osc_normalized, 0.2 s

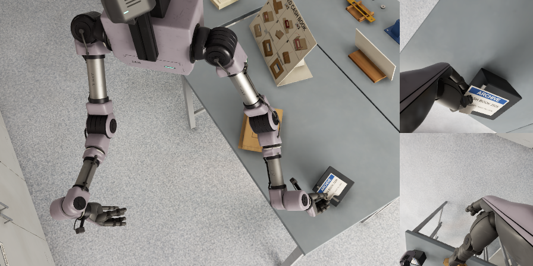R 537 -39 217, -40 88 -24, 13 -20 -97, 96, tips 15 -12 123, 26 105 124, 5 106 125, -16 106 121, -40 102 103. L 255 697 75, -57 78 -27, -26 14 96, 0, tips 15 -39 124, 21 -50 125, 5 -52 126, -11 -49 122, -28 -49 110. Base. Camera 838 386 1581, -45 -15 -88, -22 97 -5

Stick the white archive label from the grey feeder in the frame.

[0.000, 0.000, 0.000, 0.000, 0.000, 0.000, -1.00, 0.000, 0.000, 0.000, 0.000, 0.000, 0.000, 0.000, 0.000, 0.000, 0.000, 0.000, 0.000, 0.000, 0.000, 0.000, 0.000, 0.000, 0.000, 0.000, 0.000, 0.000, 1.00, 0.000, 0.000, 0.000, 0.000, 0.000, 0.000, 0.000, 0.000, 0.000, 0.000, 0.000, 0.000, 0.000, 0.000, 0.000, 0.000, 0.000, 0.000]
